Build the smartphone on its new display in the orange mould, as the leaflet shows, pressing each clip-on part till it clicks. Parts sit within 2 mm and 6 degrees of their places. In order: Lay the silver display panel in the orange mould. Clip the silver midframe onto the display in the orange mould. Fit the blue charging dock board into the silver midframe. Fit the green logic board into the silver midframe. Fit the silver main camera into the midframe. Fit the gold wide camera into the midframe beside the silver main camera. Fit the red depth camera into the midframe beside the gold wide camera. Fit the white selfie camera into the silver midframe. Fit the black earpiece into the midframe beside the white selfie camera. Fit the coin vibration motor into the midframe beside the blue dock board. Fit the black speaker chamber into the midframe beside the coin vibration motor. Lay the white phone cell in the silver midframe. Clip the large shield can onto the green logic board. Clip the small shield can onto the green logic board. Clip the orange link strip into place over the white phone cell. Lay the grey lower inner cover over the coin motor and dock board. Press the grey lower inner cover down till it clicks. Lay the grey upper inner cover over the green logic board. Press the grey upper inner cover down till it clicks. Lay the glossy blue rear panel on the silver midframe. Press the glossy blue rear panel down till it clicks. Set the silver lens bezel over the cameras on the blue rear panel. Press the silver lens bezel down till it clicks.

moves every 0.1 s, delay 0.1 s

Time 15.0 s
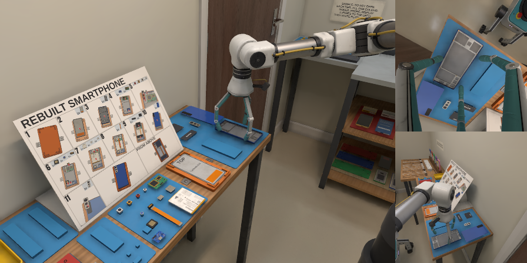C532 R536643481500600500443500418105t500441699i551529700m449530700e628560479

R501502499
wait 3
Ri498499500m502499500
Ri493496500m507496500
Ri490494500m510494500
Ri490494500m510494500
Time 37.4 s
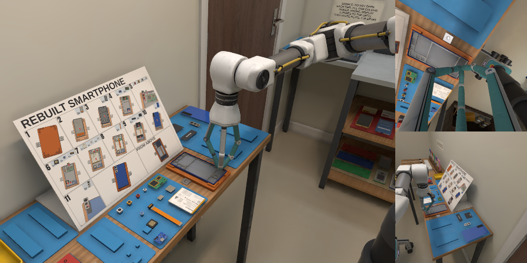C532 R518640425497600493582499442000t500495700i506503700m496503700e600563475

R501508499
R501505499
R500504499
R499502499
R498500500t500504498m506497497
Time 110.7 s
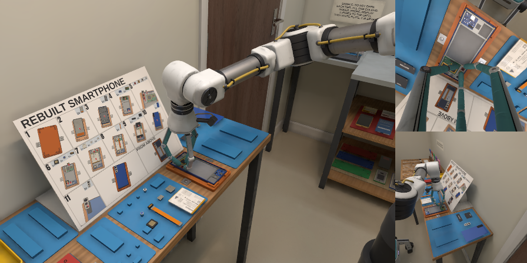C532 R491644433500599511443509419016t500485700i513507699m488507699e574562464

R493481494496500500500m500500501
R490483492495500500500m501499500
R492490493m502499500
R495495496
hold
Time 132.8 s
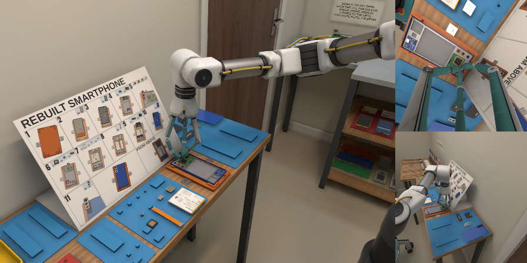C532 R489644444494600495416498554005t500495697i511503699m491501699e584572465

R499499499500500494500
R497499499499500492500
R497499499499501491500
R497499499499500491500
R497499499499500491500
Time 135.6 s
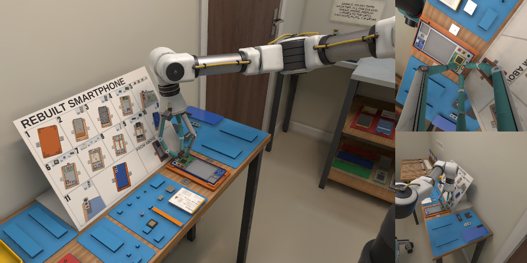C532 R488642445514599493418515555029t500482699i518512700m481512700e570567459

R496490504502501505500i497496499m504496499
hold
hold
hold
R501499498
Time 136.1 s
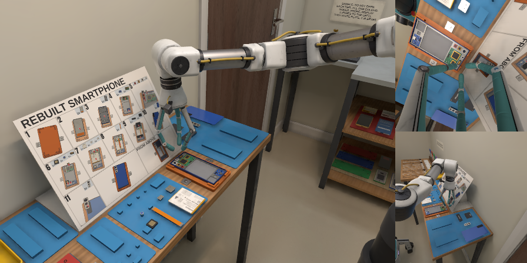C532 R486638447507600496418509556025t500482699i516510699m484510699e573567461

R499498491501496500500e496497499
R495497478501490501500t500504499i495496498m505497498e492497496
R491495464501484501500t500502500i499499500m501499500
R489495456500481502500t500501500i499499500m501499500
R488495452500479502500t500504499i495497499m505497499
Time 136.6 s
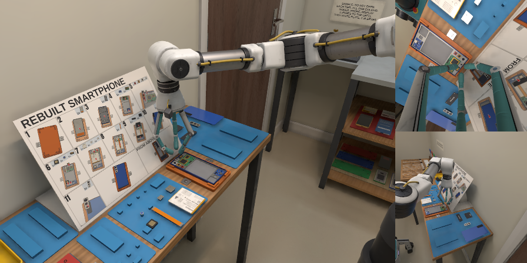C532 R484637439507600497411507545019t500484699i514508699m486508699e570566460

R488495452500478502500t500499500i500500501m499500500
R488496451501478501500t500503499i496498499m504498499
R488496452501478501500t500498501i502501501m498501501
R488497452500478502500t500503500i496498499m504498500
R488498452500478502500t500498501i502501501m498501501e481497483
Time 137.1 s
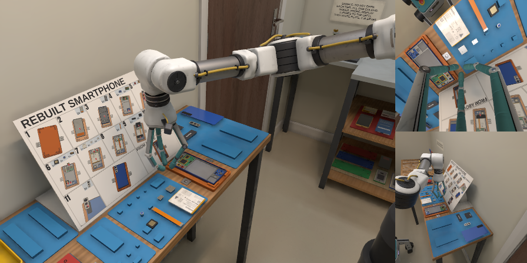C532 R479636418505600500401505512015t500486699i511507699m488507698e562566452

R489499452500478502500
R489500452500478502500
R488502452499478502500
R488502452499478502500
R489503456499480502500
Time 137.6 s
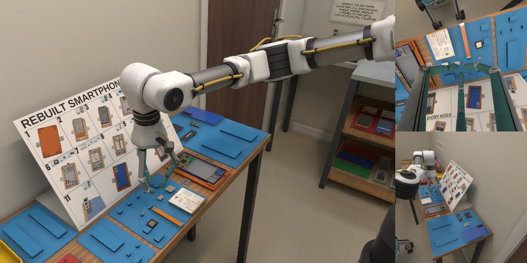C532 R473636397502600501402502478017t500484699i513507699m487508699e553566443

R491502462500483501500
R493501472500487501500
hold
R499500494
hold
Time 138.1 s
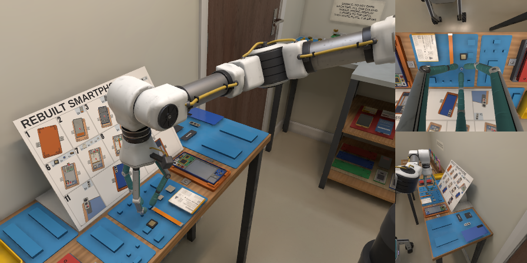C532 R469637384500600501409500458017t500484699i513507699m487508699e547566434

hold
R497506501
R494513503
R492518504499500500500
R492517504
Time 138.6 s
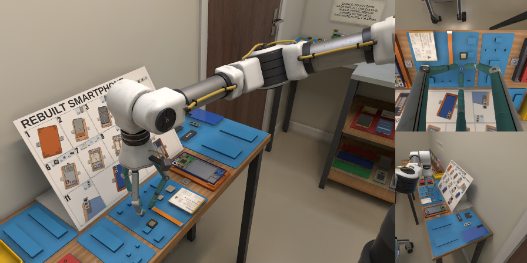C532 R468640385500600500409500458017t500484699i513507699m487508699e546567434

R495512502
R498507500
R500504499
R501504499
R501504499
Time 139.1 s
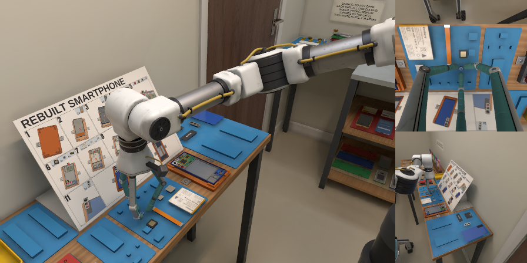C532 R466645386500600499409500458017t500484699i513507699m487508699e547568432

R500504499
hold
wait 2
R501499499t500502500i498499500m501499500
Rt500505500i496498500m503498500
hold
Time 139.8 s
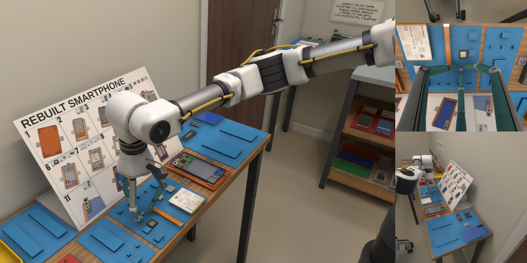C532 R466647386500600499409500458017t500485699i512507699m487507699e547569431

Rt500505500i496498500m503498500
Rt500505500i496498500m503498500
Rt500505500i496498500m503498500
Rt500501499i498498499m502499499
Rt500505498i493495497m507496497
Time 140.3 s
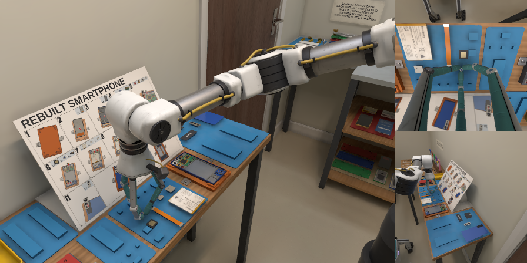C532 R466647386500600499409500458007t500491700i508505700m490505699e547569432

hold
Ri493496497
Rt500504498
hold
Ri493497497
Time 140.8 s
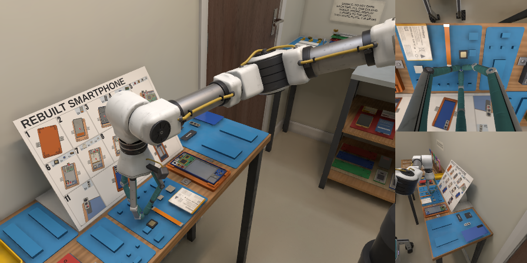C532 R466647386500600499409500458005t500492699i507504699m491505699e547569432

R500497499
R501494499
R505486502e501492508
R511479506
R524479516
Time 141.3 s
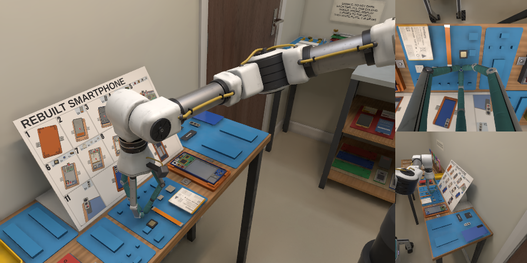C532 R466646386500600499409500458005t500492699i507504699m491505699e547568432

R536486525
R545492532
R548494534
R549495534
R549498533e544499539
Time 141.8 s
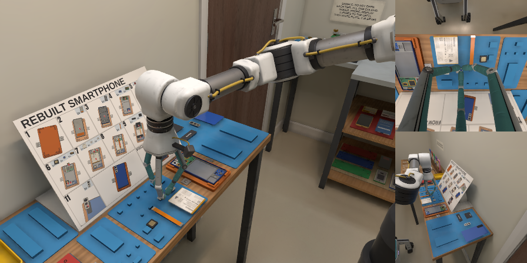C532 R482639398499600499409499458005t500492699i507504699m491505699e559568449

R548500533e545497536
R548502533
R547503532
R544504530
R536503524
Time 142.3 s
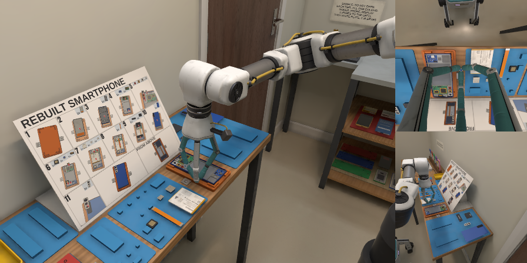C532 R504639414499600499409499458005t500492699i507504699m491505699e580568465

R527502518
R516501510
hold
hold
hold
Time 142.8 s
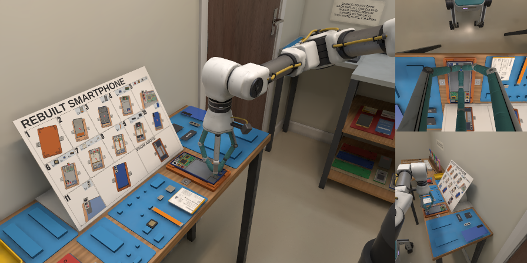C532 R515641422499600499409499458005t500492699i507504699m491505699e592567471

hold
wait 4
R500502499501500500500t500504499i494496497m507497497
R501505499
R501507498
R501505498
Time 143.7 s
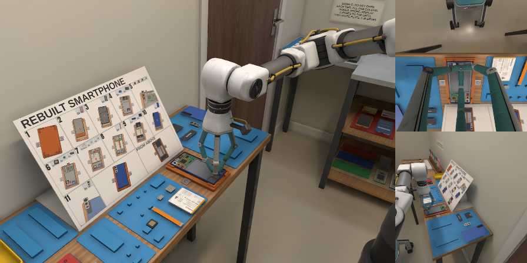C532 R515641422500600500409500458005t500492699i507504699m491505699e592567471

R501504499
R501504499
hold
hold
hold
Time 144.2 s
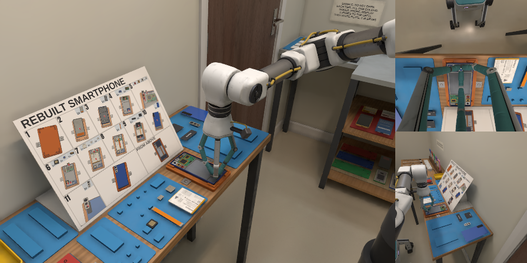C532 R515644422500600500409500458005t500492699i507504699m491505699e592568470

Rt500503499i495498498m504498498
R500499499t500501500i498499500m502499500
Rt500499500i501500500m499500500
Rt500499500i501500500m499501500
Rt500499500
hold
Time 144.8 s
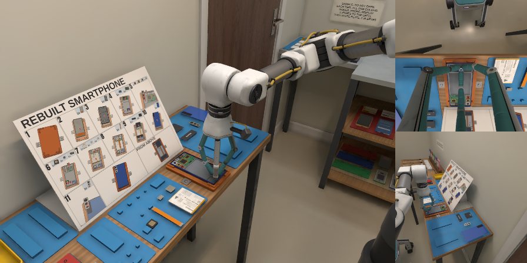C532 R515644422500600500409500458008t500490699i509505699m490506699e592568470

hold
hold
hold
Rt500504500i496498500m503498501
hold
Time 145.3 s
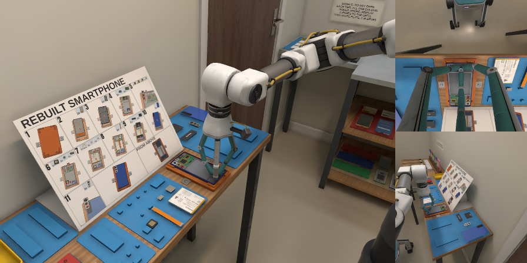C532 R515644422500600500409500458008t500490699i509505699m490506699e592568470

Rt500501500i500501500m499500500
Rt500503498i495497497m505497497
hold
R499499499t500504499i494496498m506497498
hold
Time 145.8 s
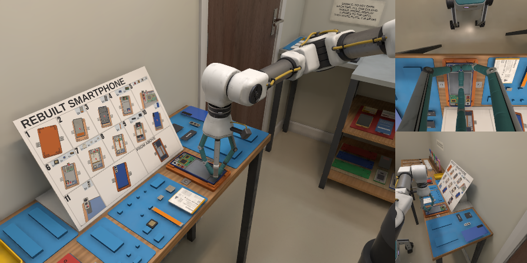C532 R515644422500600500409500458005t500492699i507504699m490506699e592568470

R500499498i495498499
R501499499
R501499500
hold
R500499499
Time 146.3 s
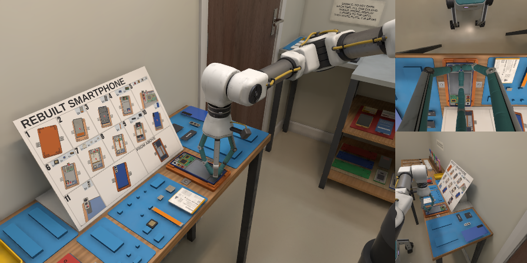C532 R515644422500600500409500458005t500492699i507504699m491506699e592568470

hold
R500500498
R500499498
R500496498
R497489498
R491480498
R489479498
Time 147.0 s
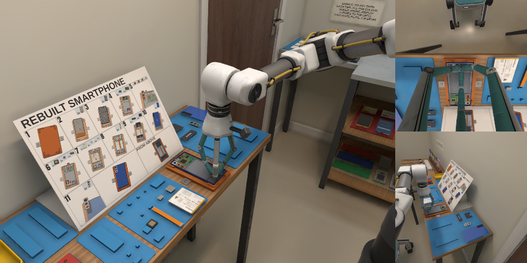C532 R514643422500600500409500458005t500492699i507504699m491506699e592568470

R492485498
hold
hold
hold
R506507499
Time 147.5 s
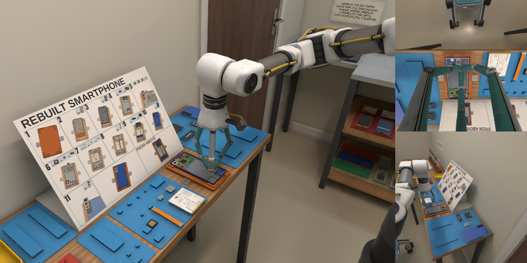C532 R512638422500600500409500458005t500492699i507504699m491506699e589566470

R512515500i494498498m505496498
R512516500
R507510500
R501505499
R500505498
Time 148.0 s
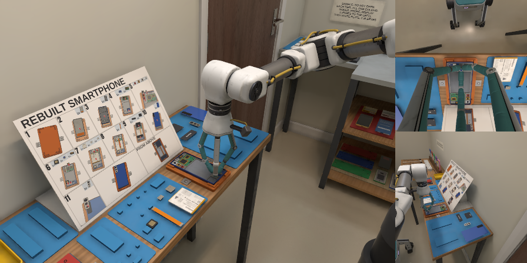C532 R515643422500600500409500458005t500492699i507504699m490505699e592568470

hold
hold
Rm506498499
hold
hold
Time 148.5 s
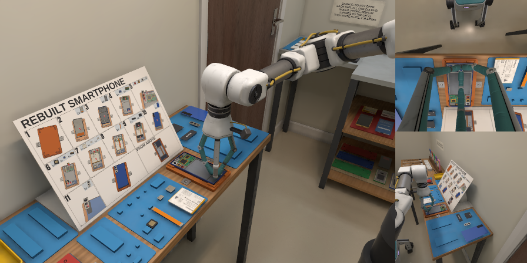C532 R515644422500600500409500458005t500492699i507504699m490505699e592569470

Rt500501500i497499499m503498499
Rt500499500i499500500m500499499
Ri501501500m499500500
Rt500498500i502501500m498501500
Rt500498500i502501500m498501500
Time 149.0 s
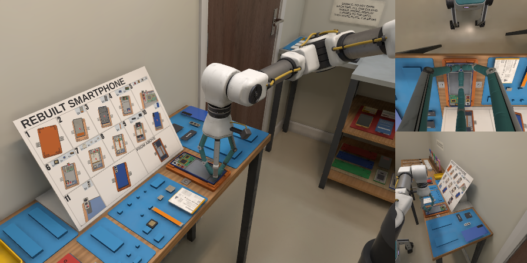C532 R515644422500600500409500458007t500491700i508505700m489506700e592569470

hold
Rt500498500i502501500m500500499
Rm502499500
Rm501499500
hold
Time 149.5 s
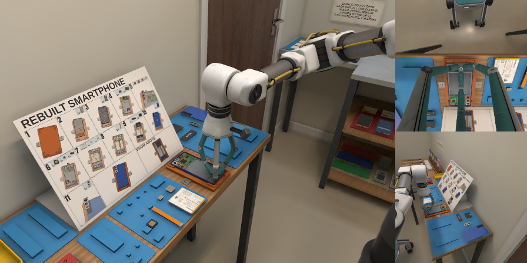C532 R515644422500600500409500458012t500488700i510506700m488507699e592569470

hold
hold
hold
hold
hold
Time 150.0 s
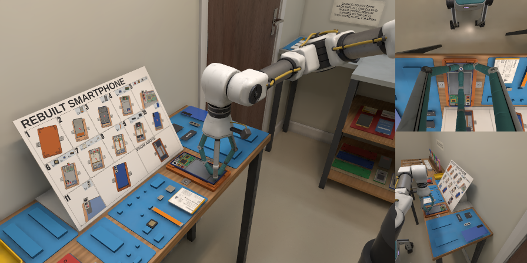C532 R515644422500600500409500458012t500488700i511506700m489506699e592569470

hold
Rt500501500i499499500
Rt500505500i495497500m504498500
Rt500505500
Rt500505500i495497500m504498500
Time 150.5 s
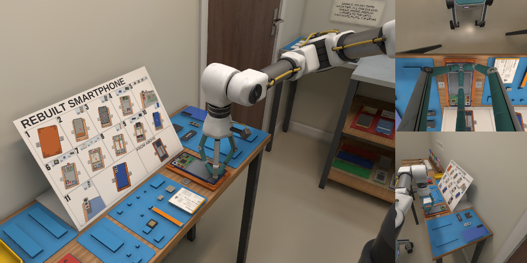C532 R515644422500600500409500458006t500491700i508505700m491505699e592569470

Rt500505500i495497500m504498500
R500499499m504498500
R499499499m505497500
Rt500506498i493496497m506497498
R500500499t500507497i492495496m507496497
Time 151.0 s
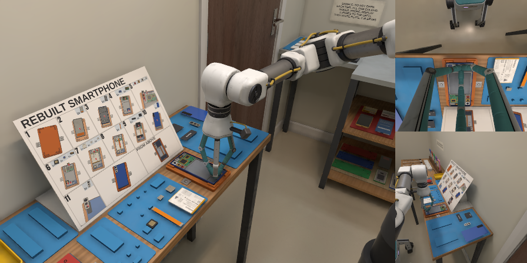C532 R515644422500600500409500458000t500494700i505503701m494503700e592569470

R501500499
R501500500i492495497e503496503
Rt500506498
hold
R500500499
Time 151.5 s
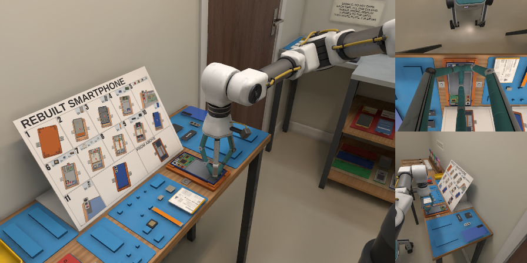C532 R515644422500600500409500458000t500496700i505504700m495503700e592568471

R500501498
R500500498
R500497499
R496489498
R490479498
R489478497
hold
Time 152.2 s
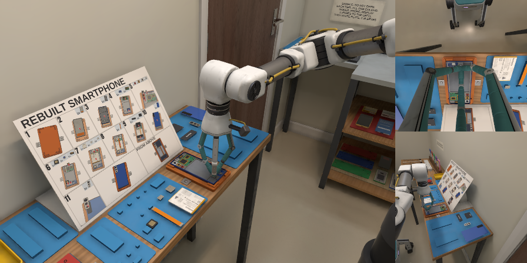C532 R513641422500600500409500458000t500495700i505503700m495503700e591567470

hold
hold
R498498497
R490497487501496499500t500503498i495496497m504497497
R480496475502491497500t500495500i503501499m497501499
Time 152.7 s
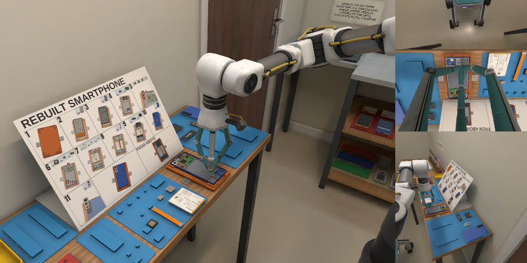C532 R511638421500600500409500458000t500495700i505503700m495503700e589566470

R470495462503486495500t500487500i511505499m490506500
R464495455504484494500t500486500i513507500m488507500
R462496452505483494500
R462497452505483495500m496502500
R462499452505483495500i501501500
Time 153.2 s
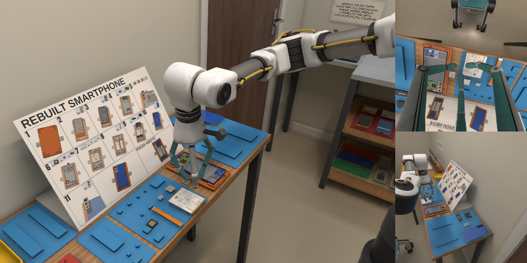C532 R497636404507600506421510439027t500480699i517510700m483510699e567565458

R463501452505483495500e449491449
R463502453505483496500e453489447
R466504456505484496500
R472504464504487497500
R479503472503490498500
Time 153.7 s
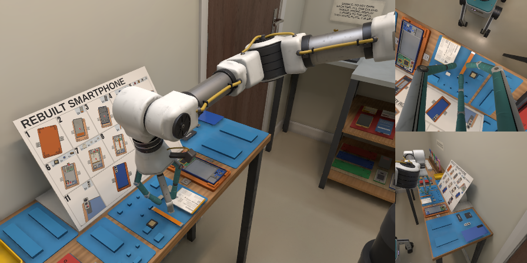C532 R481638385513598516441521422028t500480699i518510700m482510699e544561434

R488501484
R495499492501497500500
R500499498
hold
hold
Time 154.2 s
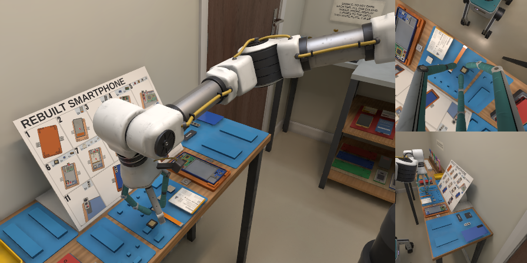C532 R477638379513597520447523419028t500480699i518510700m482510699e539560424

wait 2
R495509502
R491517504
R492519504
R495513501
R499508500
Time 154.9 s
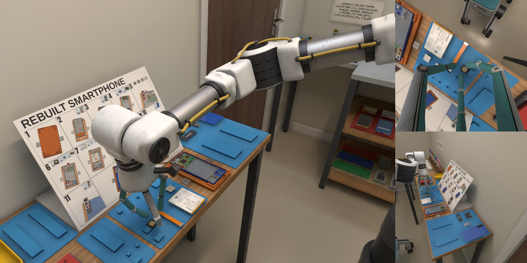C532 R475643381513597519447523418028t500480699i518510700m482510699e539562422

R500506499
R501504499
hold
hold
hold
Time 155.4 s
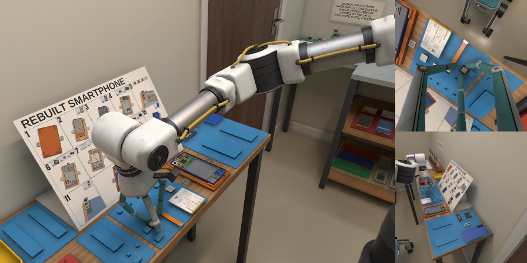C532 R474646381513597519447523419028t500480699i518510700m482510699e539563421

Rt500505500i495497500m504498500
hold
Rt500505500i495497500m504498500
Rt500501500i499499500m501500500
Rt500504499i494496498m506497498
Rt500508497i489494495m511494496
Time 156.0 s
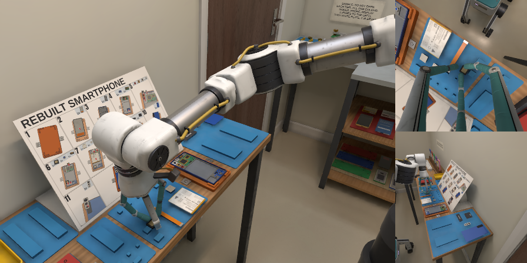C532 R474646381513597519447523419017t500485699i513507700m486508699e539563421

Rm511494496
Ri489496496
Ri489498497
hold
hold
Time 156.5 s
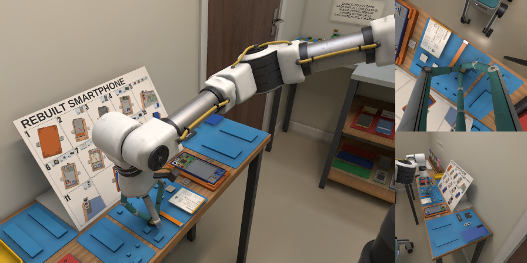C532 R474646381513597519447523419010t500493696i512501698m486506699e539563421

hold
R500498499
R500495499
R502488501
R506479505
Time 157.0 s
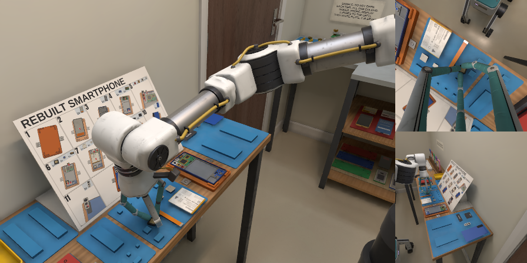C532 R474646381513597519447523419010t500493696i512500698m486506699e539563421

R516476515499500498500
R528480528498501495500e514490537
R538488539498501493500e519483546
R543492544498502493500e523482549
R544495545498502492500
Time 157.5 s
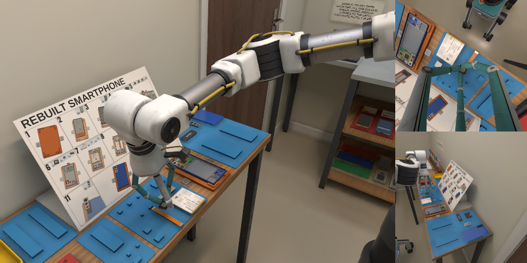C532 R483638390517597518447524418010t500493696i512500698m486506699e543559434

R545497545498502492500e528488543
R544500544498502492500e528484540
R542502543498502492500e530486537
R538503538498502493500
R531503531499501494500
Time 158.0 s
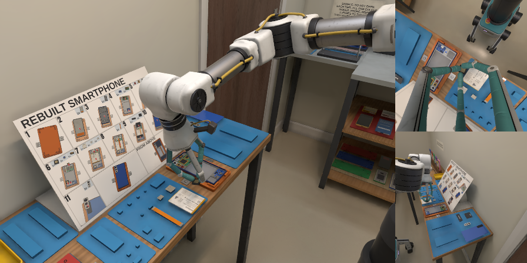C532 R501637409527595515448527419010t500493696i512500698m486506699e556552454

R521502520
R511501509500500498500
R504500502
R500499499500500499500
hold
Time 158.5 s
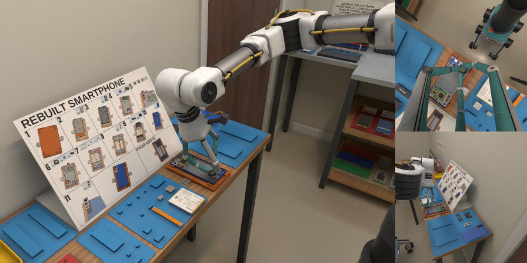C532 R513638420533594512449529419010t500493696i512500698m486506699e564552461

hold
hold
R501502498503506502500
R502505497506512505500
R503508496508515506500
